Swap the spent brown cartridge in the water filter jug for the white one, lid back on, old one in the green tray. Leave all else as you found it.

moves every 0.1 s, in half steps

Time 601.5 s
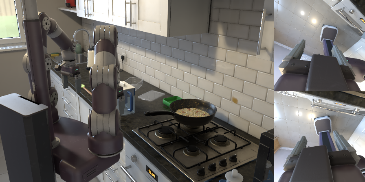C520 R473639565499600500579501438094e473538512 L416620594500600500579500439094e401527537

R500498498 L501498498
B501502499
B503506498
B506512496
B509518493
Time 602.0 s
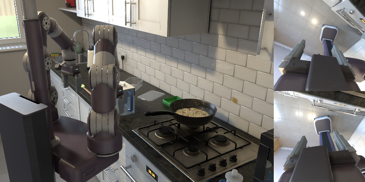C520 R472638567499600500578501438094e472538514 L416620596500600500579500438094e400527539

B513525491
B516531489
B519536487
B521541485
R500500500 L498500500 B524546483
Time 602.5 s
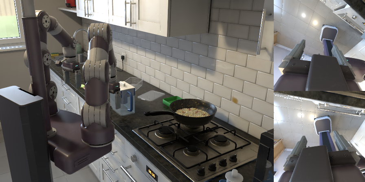C520 R467638584499600500575501434094e466538529 L412620616500600500576500435094e394527558

B527551482
B529554480
B530558479
B532561478
B534563477
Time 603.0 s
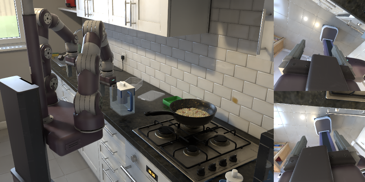C520 R461639612499600500570501429094e456538556 L408620647500600500571500429094e386527590

B535565476
B535566476
B536568475
B535567475
B535567476
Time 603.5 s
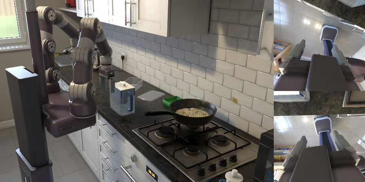C520 R456639645499600500563501423094e446538589 L407620685500600500564500423094e380527629

B535565477
B534564477
B532561477
B532559478
B530556480
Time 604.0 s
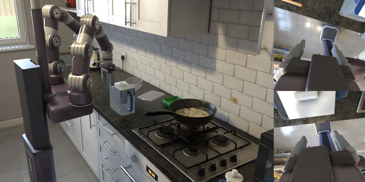C520 R455639676499600500557501418094e440538622 L409620720500600500558500418094e378527667

B527551482
B525547482
B522542484
B519537487
B516532489
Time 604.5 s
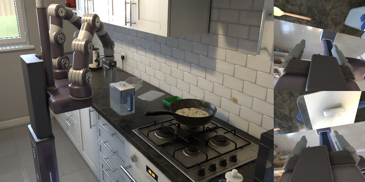C520 R455639697499600500552501415094e437538645 L412620744500600500553500415094e378527694

B513526490
B510520492
B507514495
B504508498
hold
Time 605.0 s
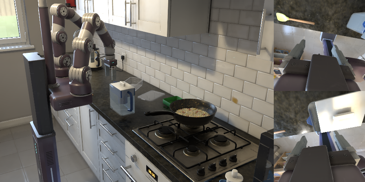C520 R456639705499600500550500414094e436538654 L413620752500600499551500414094e378527705

hold
hold
hold
hold
R519496477501500498500 L521502477501502498500
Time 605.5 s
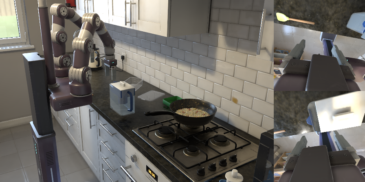C520 R456639704499600500551501414094e436538655 L413620752500600500551500414094e378527705

R540492450504502493500 L544506449503506495500
R557488425507504488500 L563510424504510493500
R566486413507504486500 L574510413504512491500
R571486408507506486500 L577512408504512491500
R573486409507508484500 L580514410502510489500
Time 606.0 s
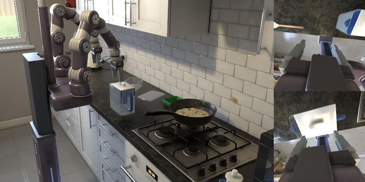C520 R472636685509599507547502412094e437533641 L431624733505600504543501410094e378527703

R574488411505510485500 L580514412502508489500
R573486409505512485500 L580514410502506489500
R573486409505512485500 L579514408502502489500
R573486407504512483500 L579512408501498487500
R573486407502512483500 L579512408501496487500
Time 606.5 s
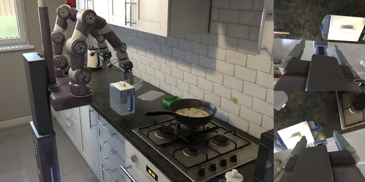C520 R491633662523597511538501408094e435530629 L451627710513599508542501409094e388528702

R570486410503512485500 L578514410502492489500
R561488424503510485500 L576514413502490489500
R546490442501508487500 L573514417502488489500
R525494467 L557510434500490492500
R507496488 L539508454501492494500
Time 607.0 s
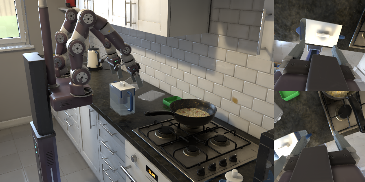C520 R503631647532594512532501405094e436530624 L469631691519597512550501414094e403533695

R498498499 L522504472
L511500485499498496500
hold
L500498498
hold
hold
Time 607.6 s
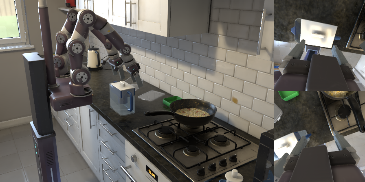C520 R503631647532594511532500405094e436530624 L472631688520597513552500414094e406534693

L498500500
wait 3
R496498501 L496496501
R496496501
L496498501
R496498501
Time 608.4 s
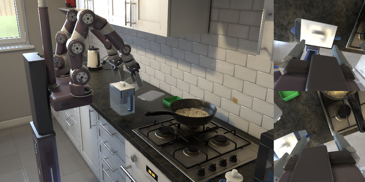C520 R503631647532594511532500405094e435530624 L472631688521597513552500414094e406534693

hold
hold
L504516509500498500500
L515536519
L520552526
L520556524
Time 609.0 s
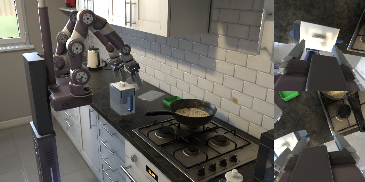C520 R502631647532594511532500405094e435530624 L474638691520597513553500415094e411537693

L516552517
L510540510
L503522505
hold
hold
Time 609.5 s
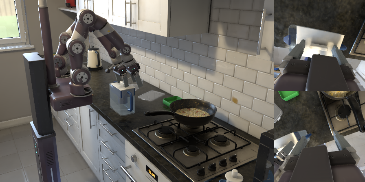C520 R503631647532594511532500405094e435530624 L477647693520597513553500415094e418541694

L496498501500500498460
L496498501500500500460
L498498500500500500460
L498498500500500500460
L498498500500500500490
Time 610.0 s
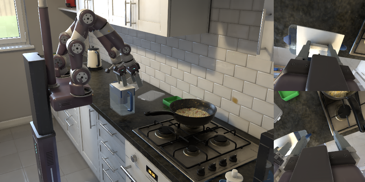C520 R503631647532594511532500405094e435530624 L477646693520597513553500415059e418541694

L498498500500500500490
L498498499500500500490
hold
L496498501
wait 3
L498478500
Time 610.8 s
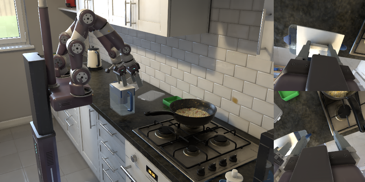C520 R503631647532594511532500405094e435530624 L477646693520597513553500415059e418541694

L497456503
L488440517
L474438539500502500500
L460456567500504500500
L448482588500504500500
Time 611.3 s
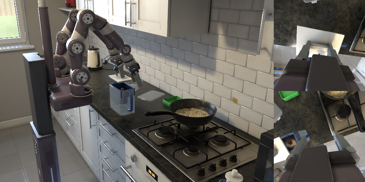C520 R502631647532594511532500405094e435530624 L472634703521597512551499414059e408535698

L443496599
R495498505500498500460 L441498602
R482500521501492496460 L441500600
R466502539503484493460 L441500600502498501500
R450504559504474491476 L441498602502496501500
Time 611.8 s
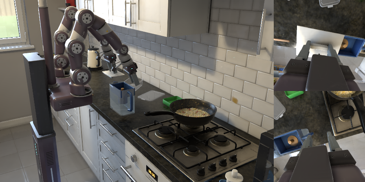C520 R498631653534593515540500408042e433530624 L457634729521597511551499414059e397531707

R439504572506468488500 L441498600
R436504576507466488500 L441500600502494501500
R436506576510464490500 L441500600
R434506577510464491500 L441500602504494501500
R434506577508466492500 L441500602504494501500
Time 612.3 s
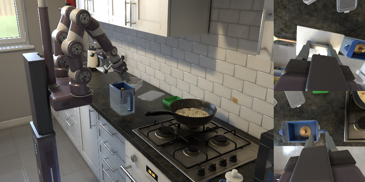C520 R483633672536588531565499424040e428530624 L443634754521597512554499416059e392531714

R435504574509466494500 L441500600
R440504567509470494500e495510503 L444500595e497502521
R455504547507480496500 L452500579502498501500e499504539
R473504527506488499500 L464500560
R487502513 L475498541
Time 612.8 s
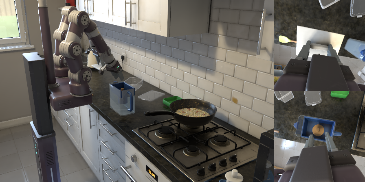C520 R473634684533585541578500438040e426532624 L431634775521597513555500417059e391532724

R491502506502496500500 L482500529
R493500504502496500500 L485498524
R493500504 L484498528
R493500506500498500500 L469498552500502500500
R493498506502498500500 L456500576500504500500
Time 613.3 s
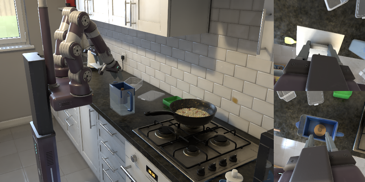C520 R471634685532584543580500440040e426533624 L425634785521597513554499416059e390534729

R495498505 L454500576
R497500503 L463500562502502501500
R498500499500500498500 L479498534502502501500
hold
hold
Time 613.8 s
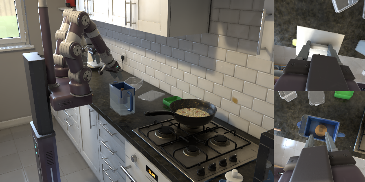C520 R471634686532584544580500440040e426533624 L419634796521597513553500415059e388537737

hold
hold
hold
hold
hold
L501496496
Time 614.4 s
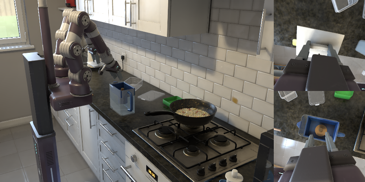C520 R471634686532584544580500440040e426533624 L419634796520597513553500415059e388537737

L503496493
hold
hold
hold
R504510507504500499500
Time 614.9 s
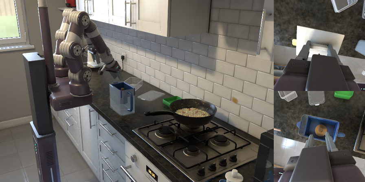C520 R471634686532584544580500440040e426533624 L419634796520597513553500415059e388537737

R511522514507500496500e523508530 L500498498
R516528517507500494500e533506544 Le500498502
R521538520508500492500e542512556
R523556528511500493500e557526577 Le500502500
R523566528511500493500e560540583
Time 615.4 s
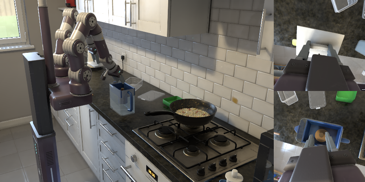C520 R475643692536580549580501440040e435536637 L419634796521597513553500415059e388536737

R517566521507500494500
R509556512
R503548505
R500538502502500500500
hold
